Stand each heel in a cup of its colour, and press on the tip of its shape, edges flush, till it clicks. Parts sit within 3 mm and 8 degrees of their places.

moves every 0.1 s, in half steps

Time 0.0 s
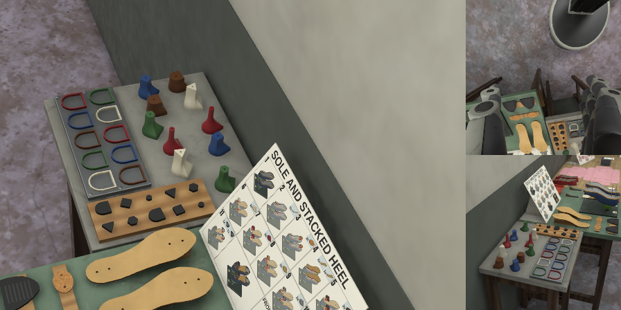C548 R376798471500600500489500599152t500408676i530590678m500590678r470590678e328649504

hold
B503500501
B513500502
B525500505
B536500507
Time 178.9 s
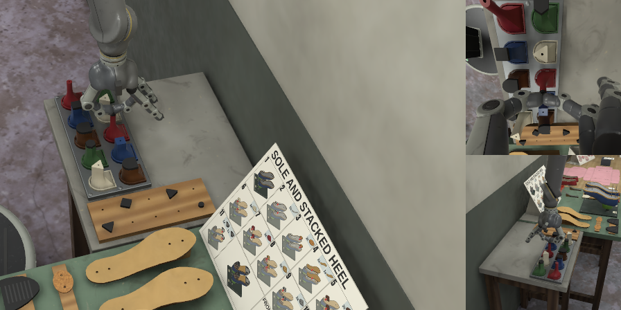C548 R468839574500600500595500531000t500488654i530607670m500508655r470607671e431679589

Ri500492504m500500502r500501499
Rt500499502
Ri500494503
Ri500497501m500501503r500499501
R497508501i500499500r500498501
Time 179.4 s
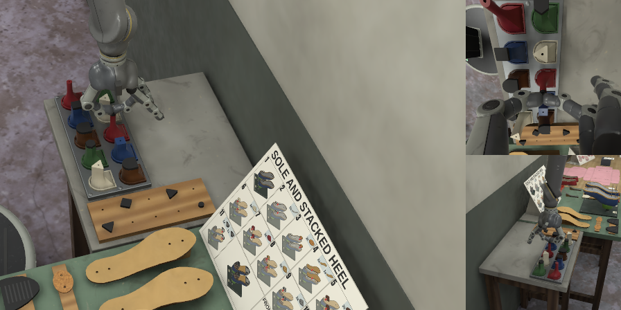C548 R468839574500600500595500531000t500488654i530597675m500508655r470608670e431679589

R497496501t500497503i500507496m500503503r500503498
R498484499t500494503i500520489m500507504r500508494
R504476495t500493502i500520488m500509503r500512492
R513476488t500494501i500516489m500508502r500511491
R536488469i500511491r500511491
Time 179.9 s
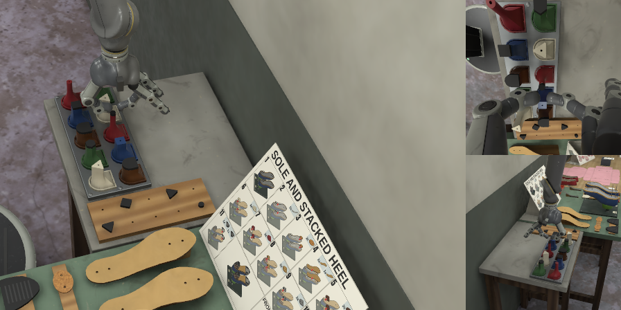C548 R470834572500600500595500531012t500481657i530618663m500517660r470618663e429676589

R557502451499498502500i500508493r500508493
R570512439
R574518436500498500500
R574520436501498498500
R574522436501498498500
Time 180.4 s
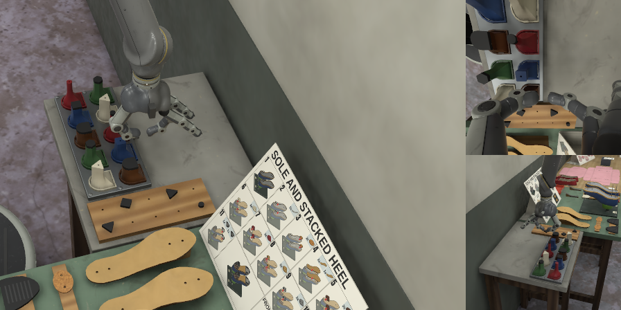C548 R490838555499600500594501533015t500480657i530624657m500518660r470624657e438686581

R574524436501498498500
R574526436501496498500e531564463
R573526438e527566463
R573528438499498497500
R574528436499498497500
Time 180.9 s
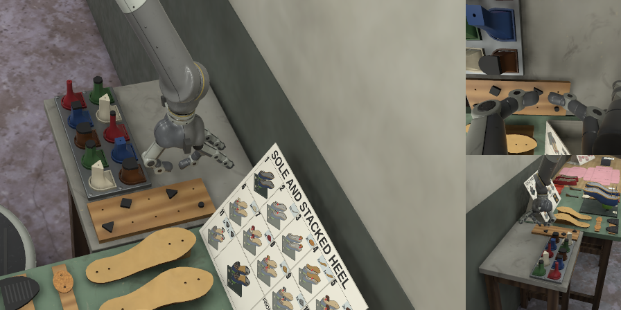C548 R510845537499600500593501536015t500480657i530624657m500518660r470624657e446705569

R571526437501498498500
R564524445501498498500
R555522452
R540516468499498497500
R524508481
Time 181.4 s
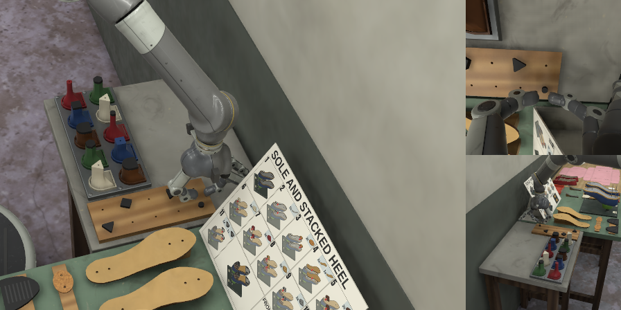C548 R525851525499600500593501538015t500480657i530624657m500518660r470624657e449726556

R511502494
hold
R500502500
hold
hold
hold
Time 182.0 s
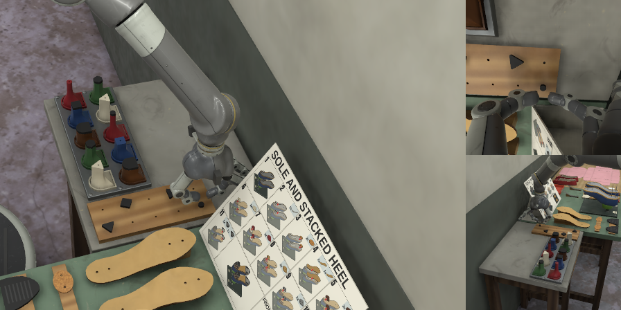C548 R525852524500600500593500537015t500480657i530624657m500518660r470624657e449727555

R499516502t500501501m500499500
R499530502t500503499i500498502m500496498r500498502
R500532500t500501500i500501500m500499500r500501500
R502524501t500502499i500499501m500497499r500499501
Rt500500501i500501499m500500501r500501499
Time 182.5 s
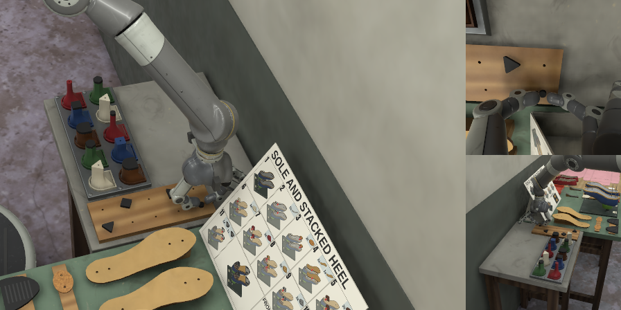C548 R525858525499600500593501537011t500482657i530625657m500516659r470625657e449733553

R498504499
Ri500504496m500501501r500503497
R500500500i500504496
Rt500504500i500503497m500496500r500503497
Rt500505500m500495500
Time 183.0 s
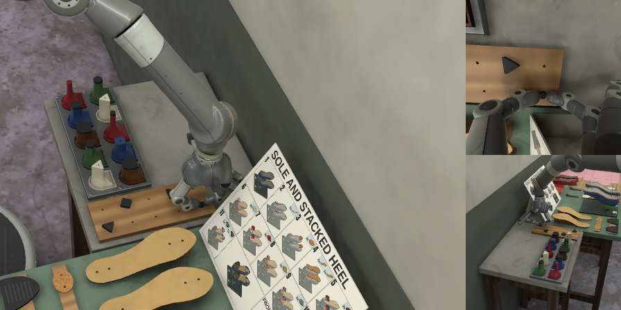C548 R525858525500600500593500537011t500482658i530622660m500516660r470622659e449734553

Rt500505500m500495500
Rt500500499i500503497m500498499r500503497
Rt500502498i500501499m500495497r500501499
Rt500502497i500498501m500495496r500498501
Rt500504498i500497502m500494497r500497503
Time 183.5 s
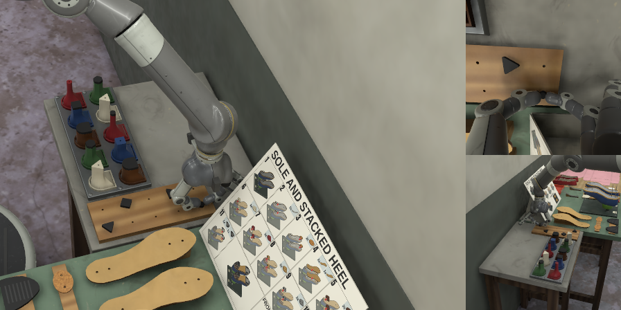C548 R525858525500600500593500537007t500484658i530619662m500513660r470620662e449733554

R498498499i500498502m500495498r500497502
R500494500i500499500r500498501
R500486500t500504498i500499500m500494497r500497502
R499476502t500505497i500498501m500493496r500492505
R490462509i500499501m500492496r500492505
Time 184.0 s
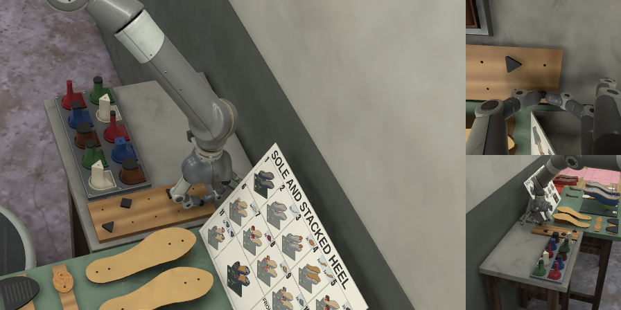C548 R525855525500600500593500537006t500484658i530609670m500514660r470614666e449730554

R478450519i500501500r500492505
R458448537i500501499r500492505
R437454553r500492505e488404560
R427462562i500498501r500492505e481408561
R424468563i500495503r500494503e476416553
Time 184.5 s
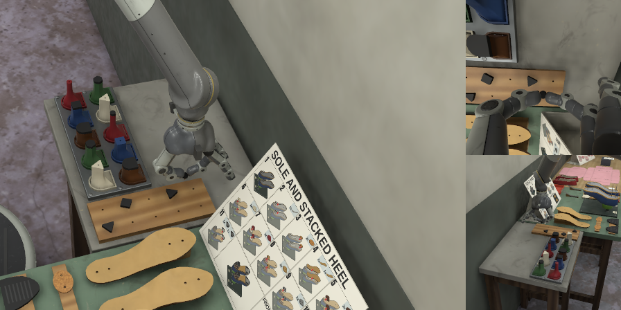C548 R512843536501600500593499538006t500484658i530608670m500513660r470601674e446705567

R423472562e473426548
R423474562e469432546
R424476565i500497502r500498501e468438544
R423478567e466444543
R424480565e465448540
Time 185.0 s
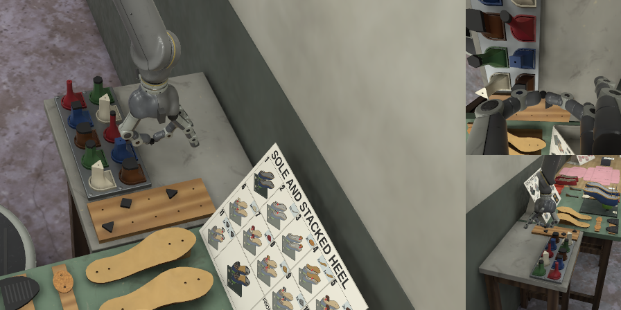C548 R491835554501600500593499537006t500484658i530603673m500513660r470596676e438686579

R424482565i500500499r500498500e464452538
R423482567e464456538
R421484566e462458537
R421486566502498501500i500496502e461462534
R424488565i500494503e461466534
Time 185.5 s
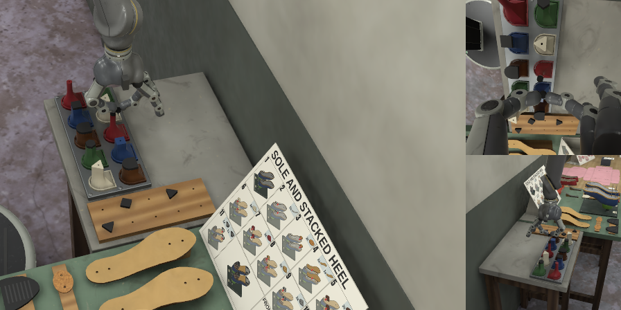C548 R469831572501600500593499538006t500484658i530602673m500514660r470594676e427673588

R424488565e461468534
R421488566e459470534
R421492566499500502500i500497501e459474534
R424494563e462480532
R430498559e467486530
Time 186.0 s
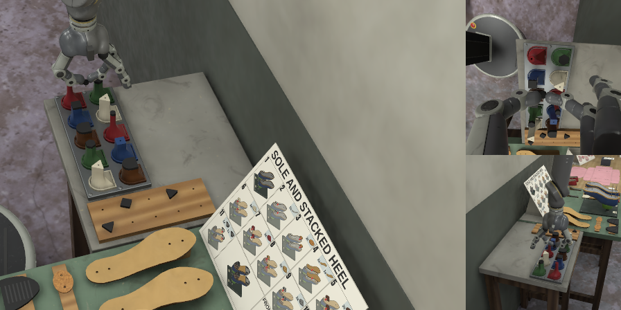C548 R447828590501600500593500538006t500484658i530595676m500514660r470594676e416665597

R440504550e475492525
R462508532
R481510516
R492508505
R497504503
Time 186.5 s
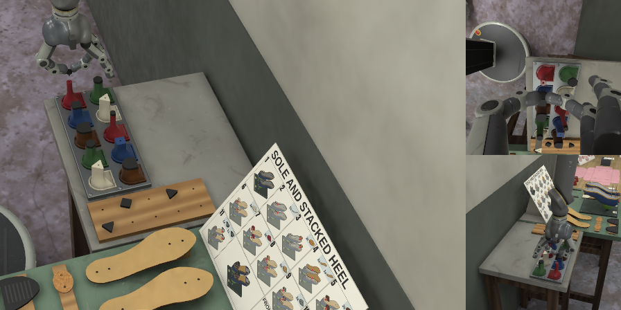C548 R438829598500600500593500538006t500484658i530594676m500514660r470594676e413664601

hold
hold
hold
hold
hold
R499508504
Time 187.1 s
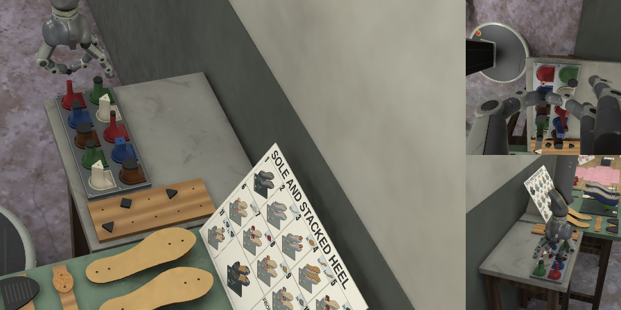C548 R438830599500600500592500538006t500484658i530594676m500514660r470594676e413665601

R497518507
R498522506
R499520504
R500514500
R499510497
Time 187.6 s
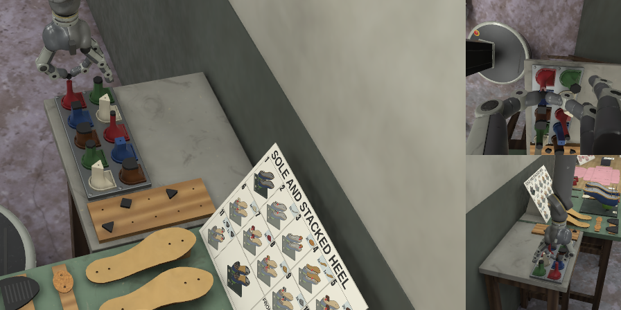C548 R437835600500600500592500538006t500484658i530594676m500514660r470594676e417668601

R498510499
R500510500
hold
hold
R500502500
hold
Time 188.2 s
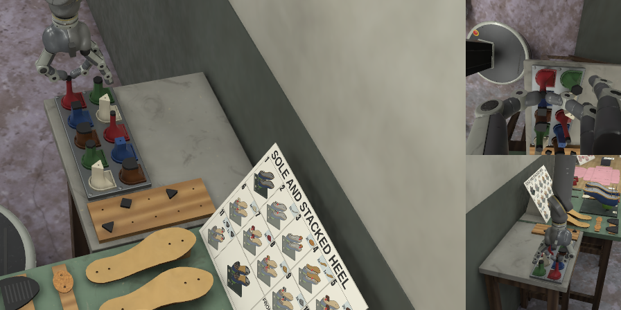C548 R437836600500600500592500538006t500484658i530594676m500514660r470594676e419670600

R500504500
R500510500
R500518500
R500522500
R500522500
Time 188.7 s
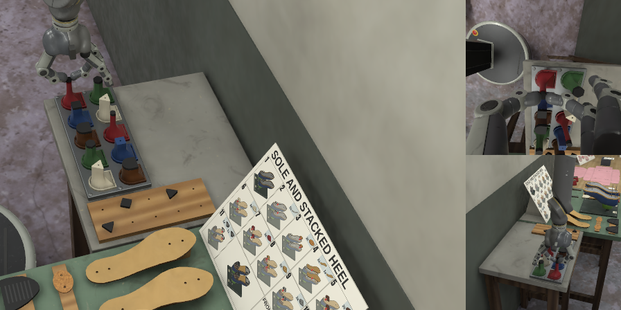C548 R437839600500600500592500538007t500484657i530594676m500514659r470594676e421671599

R500520500
hold
hold
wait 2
R500502500t500503500m500495499
R500492500t500501500m500499500
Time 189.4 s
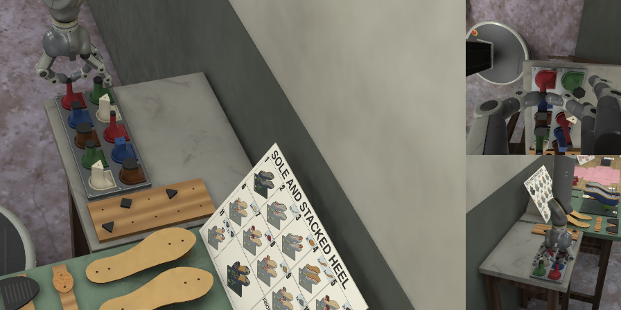C548 R437839600500600500592500538007t500484657i530594676m500514659r470594676e422672598

R501478498t500498500m500501500
R506468490500504500500t500497499m500503499
R522468459500508500500t500495500m500505500
R538474429500510500500t500493500i500514493m500507500r500513493
R550484410500514500500t500494501i500517491m500506501r500517491e520494454
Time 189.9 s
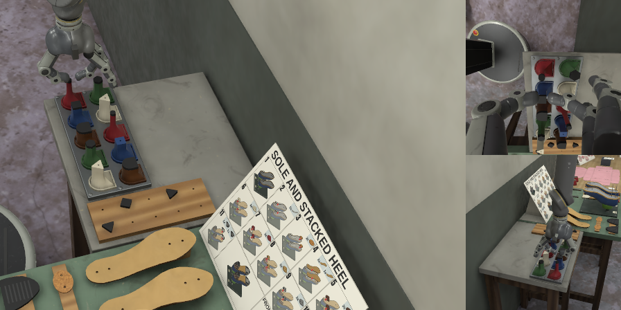C548 R442832592500600500594500533015t500480657i530596676m500518659r470596675e419666594

R554492405500516500500i500517490r500522488
R553500407499516502500i500516489r500515490
R554504405500516500500i500514489r500513490
R554506405500516500500i500511492
R552508404500516500500i500507494r500510492
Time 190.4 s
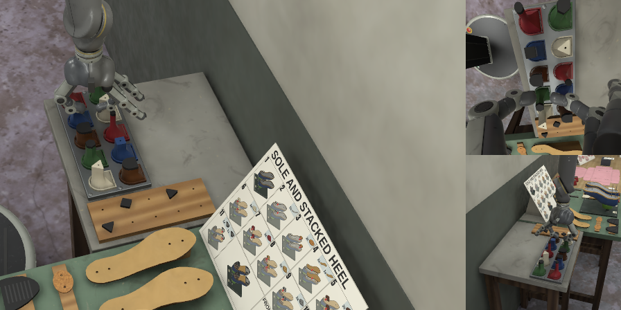C548 R457832565500600500598500518023t500476657i530621660m500522660r470617663e427669581

R553512407500516500500
R553516407498516499500r500505496e532536461
R553520407498516499500r500502498e533540463
R550524408501516498500i500503497e534544457
R550530410501516498500i500503497e533552453
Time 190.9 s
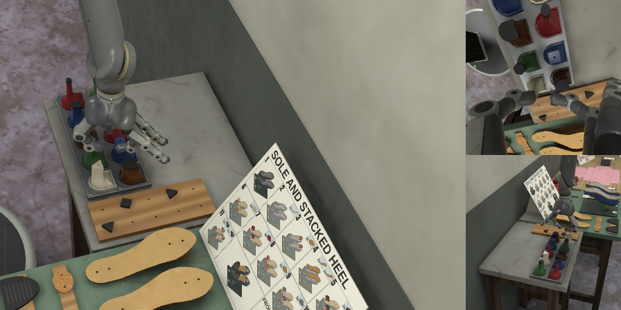C548 R471837539499600501600501503023t500475658i530619662m500522660r470625657e437680569

R548538414498516499500i500503497
R542548428498516499500i500503497
R532552444499514497500i500503497
R519544467499512497500i500503497
R507530488501508498500
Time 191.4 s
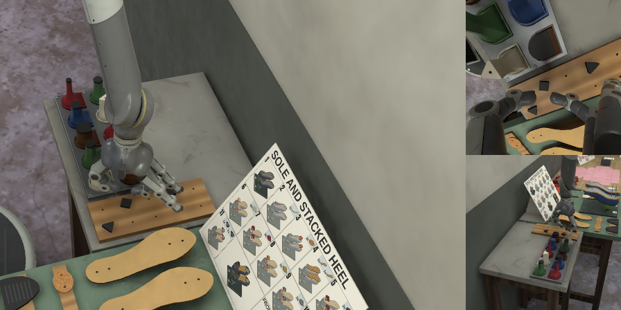C548 R481849521499600500599501488023t500475658i530616664m500522660r470625657e445697560

R502514501501504498500i500505496
R499504502
R500500500
Ri500505496
Ri500505496
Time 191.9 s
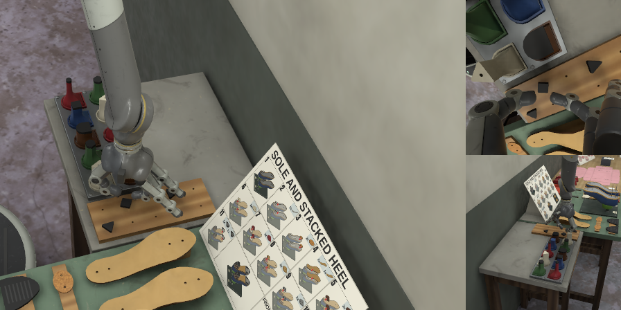C548 R481851521500600500599500487023t500475658i530621660m500522660r470625657e445698558

hold
hold
R500516500t500501500i500501499m500499500r500499501
R500532500t500503499i500499501m500496498r500495504
R500532500t500501500i500502498m500499500r500500501
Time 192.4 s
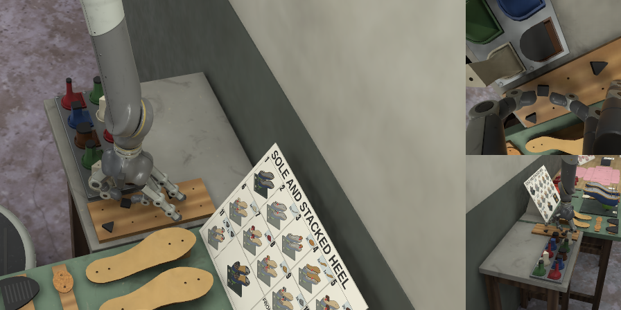C548 R481856521499600500599501487020t500477657i530622659m500520659r470622659e446701558

R499524502t500503499i500500499m500496499r500497503
R499512502t500500501i500503497m500501501r500503498
Ri500504496m500501501
Ri500503497
Ri500503497
Rt500504500i500504497m500496501
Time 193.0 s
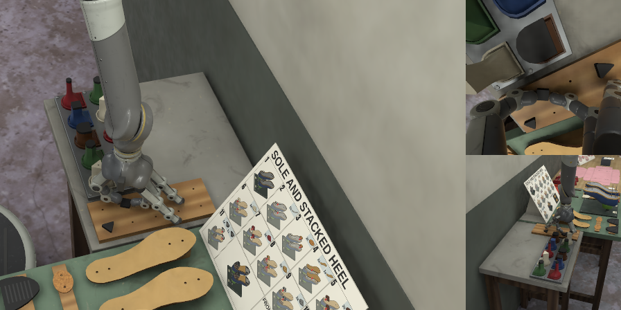C548 R481858521500600500599500487020t500477658i530620661m500520660r470624658e446704557

Rt500502499i500504496m500498499
Rt500504498i500502499m500495498r500498502
Ri500496503r500495504
Ri500492506r500494505
R500498500t500503499i500492506m500496499r500494505
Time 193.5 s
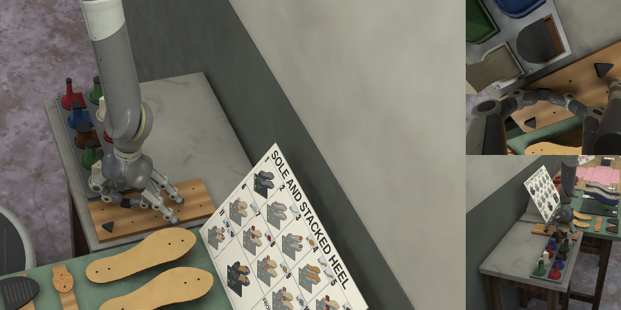C548 R481858521500600500599500487016t500479658i530618663m500518659r470619662e446703557

R500494500i500492506m500495498r500492506
R500486500t500504498i500492505m500494497r500492506
R499476502498498499500t500505498i500492505m500493497r500492505
R498456510498492499500i500492505r500492505
R496440522500486500500i500492505r500493505
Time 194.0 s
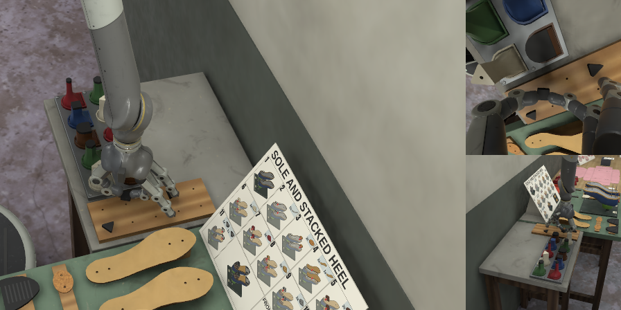C548 R481850522500600500600500491015t500480658i530606670m500518660r470608670e445698558

R490434550502478501500i500492505r500492505e477438538
R486438576500470500500i500491504
R483448594499466502500i500493504r500499500
R480460602499466502500i500495502r500499500
R482474596499466502500r500498501
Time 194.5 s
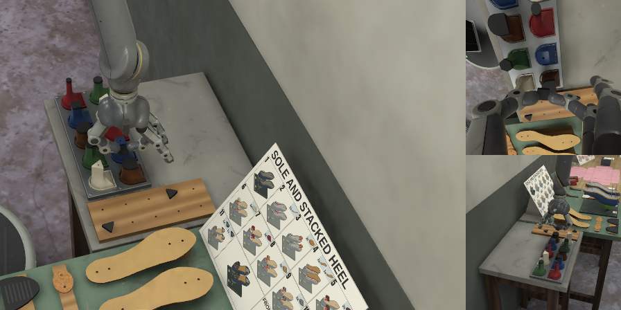C548 R477836545501600500598499521015t500480658i530596676m500518660r470602673e437681571

R485486584499468502500
R489498558501476503500i500499500r500496502
R494504532502484501500
R497504514502492501500
R498502506500496500500
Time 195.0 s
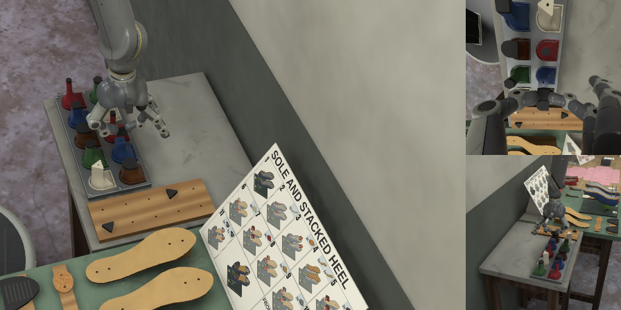C548 R475835557500600500593500537015t500480658i530594676m500518660r470598675e434678577

R499500502500498500500r500498500
R500500500
hold
Rr500499501
hold
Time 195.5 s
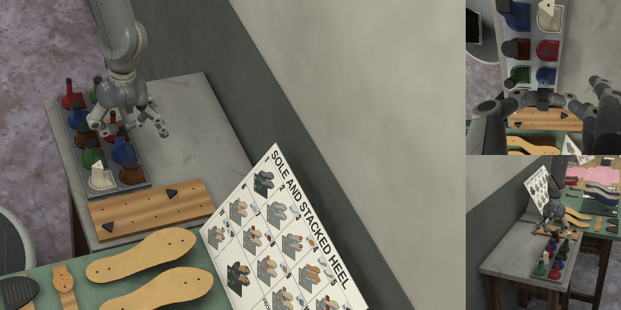C548 R475835557500600500593500538015t500480658i530594676m500518660r470596676e434678577

hold
R499510504
R496520505500502500500
R496522505
R499518504
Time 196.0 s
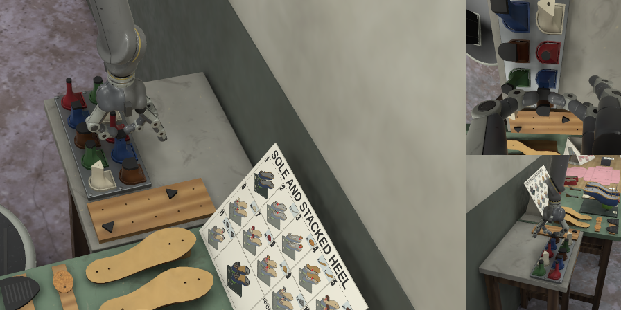C548 R474839558500600500593500537015t500480658i530594676m500518660r470595677e435680577

R499514502
R500512500
R500510500
R500508500
R500506500
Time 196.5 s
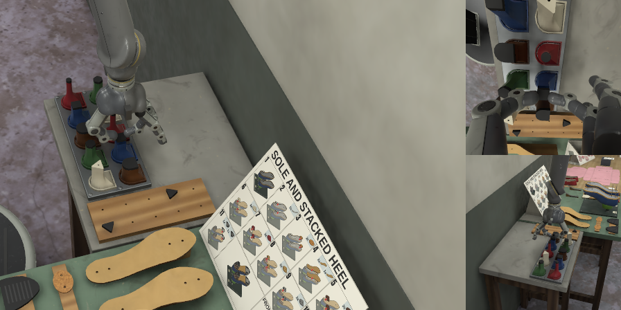C548 R474842558500600500593500537016t500480658i530594676m500518660r470595677e437683577

hold
hold
R498512499
R498520499
R500522500
R500524500
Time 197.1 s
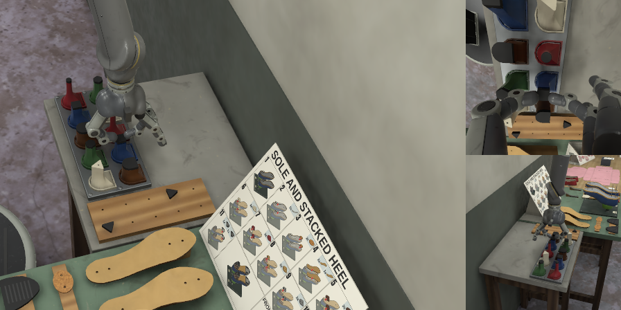C548 R474844558500600500593500537016t500479657i530594676m500519659r470595677e438684576

R500522500
hold
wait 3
R500506500t500503499m500496499
R500496500t500500501m500499500e496496509
R500482500500502500500t500498500m500501500
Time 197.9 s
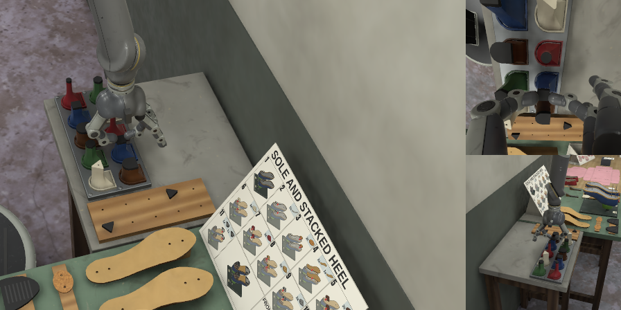C548 R474844558500600500593500537016t500479657i530594676m500519659r470595677e438685577

R504472495500504500500m500502500
R526474476500510500500i500502499r500502499
R553486456500516500500t500498500i500514493r500515491
R573504444500520500500i500517491m500502501r500521488
R577518438500522500500t500498501i500521488r500520487
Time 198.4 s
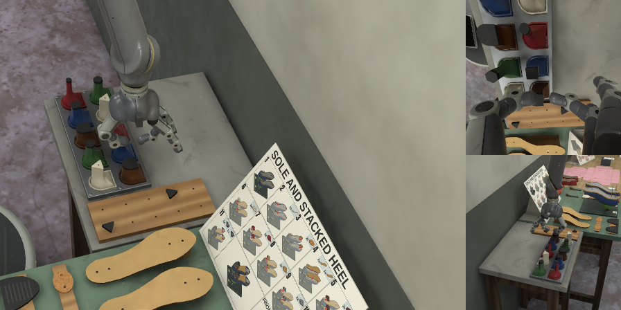C548 R484840550500600500597500526020t500477657i530605671m500521659r470606671e439687576

R578528436500524500500i500515490r500516489
R577532439500524500500i500513491r500510492
R568534445501524498500i500508493r500508494
R557534453501522498500i500506495
R537528469501518498500
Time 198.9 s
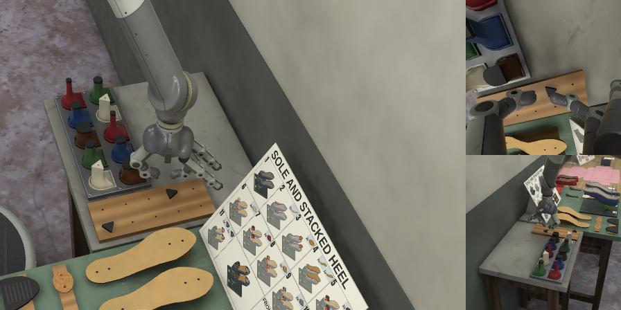C548 R504849534499600500600501503023t500476658i530623658m500522660r470623658e447707568

R521520484499514497500
R508510495r500501499
hold
hold
hold
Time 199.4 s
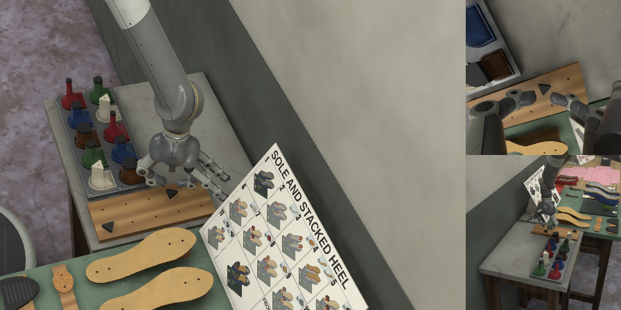C548 R507851532500600500600500497023t500476658i530625657m500522660r470625657e447711567

hold
R502498501500490500500t500498500m500502500e499500502
R503498499500478500500e501500498
R503500499500470500500
R504502500500466500500
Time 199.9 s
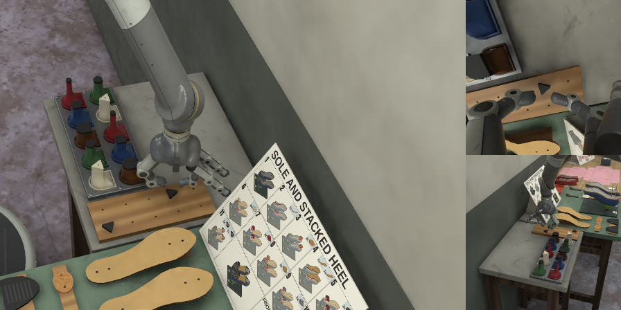C548 R507851532500600500599500512026t500474658i530625657m500523660r470625657e448711566

R504500500500464500500
R504498500500464500500
R503500499500472500500
R503500499500482500500
R502500501500490500500
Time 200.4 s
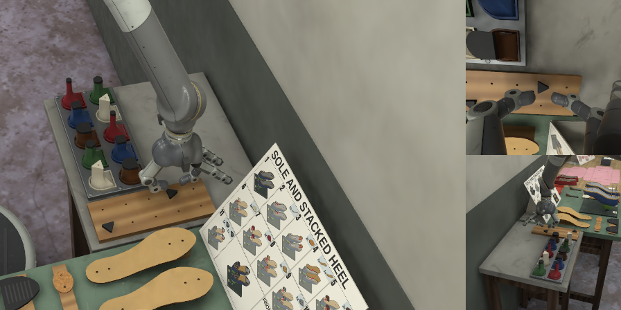C548 R508851531500600500592500540027t500474658i530625657m500524660r470625657e448710563

hold
hold
hold
hold
R498516499t500502500m500499500
R497532501t500504499i500496503m500496499r500496503
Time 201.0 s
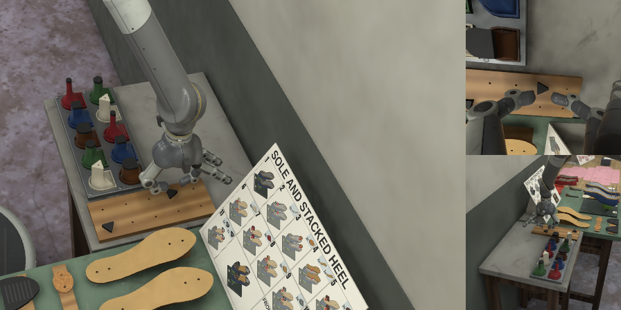C548 R508854532500600500591500541026t500474658i530625657m500523660r470625657e448711563

R499534502t500502500i500499500m500499500r500499500
R500524500t500503499i500497502m500497499r500498502
R500512500t500500501i500503498m500500501r500503498
hold
Rm500501501
